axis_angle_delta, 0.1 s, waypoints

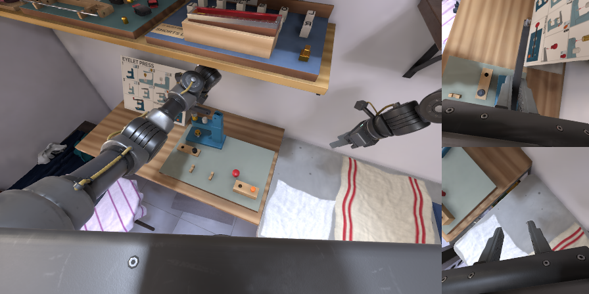R 515 -426 1055, 28 24 -93, 65 -76 0, 44. L 694 166 1047, 18 49 -86, 94 -34 0, 12. Base. Head 2 57. Camera 121 2 1600, 54 2 -84, 3 -100 0

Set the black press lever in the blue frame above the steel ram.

right position: -0.1 0.0 0.0; rotation: 0.38 -0.77 0.51 0.4
left position: -0.2 -0.8 -0.7; rotation: -0.24 0.11 0.96 4.2; gripper: 0.0
base: 0.0 0.0 0.1
head: 0.1 -0.1
